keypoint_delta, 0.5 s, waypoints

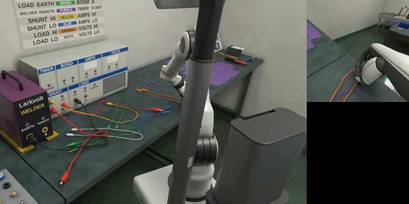R 276 698 1283, 9 88 46, 98 1 -22, 0, tips 26 57 155, 28 73 157, 9 64 89, -14 61 79, -31 60 72. Base. Camera 717, 4 49 87, 100 -8 0

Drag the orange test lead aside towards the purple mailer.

R523524512497500502498499503t500515492i502485491m500500500r500500500l501499501
